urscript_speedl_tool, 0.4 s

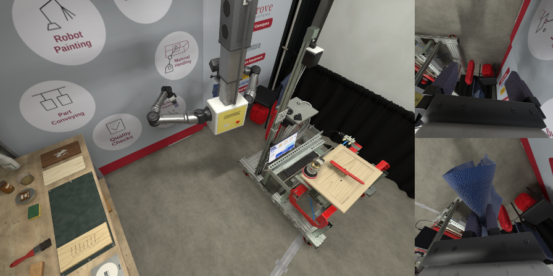R 154 1205 1759, 0 100 0, -4 0 100, 13. L -301 1238 1516, 31 94 15, -43 0 90, 94. Base. Camera 1428, 1 76 65, 100 -1 0

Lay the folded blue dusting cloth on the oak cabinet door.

speedl(in_tool([0.000, 0.000, 0.000, 0.00, 0.00, 0.00]), a=5) # right
rq_move(237) # right
speedl(in_tool([0.000, 0.000, 0.000, 0.00, 0.00, 0.00]), a=5) # left
rq_move(0) # left
set_base([0.024, -0.195, -0.430])
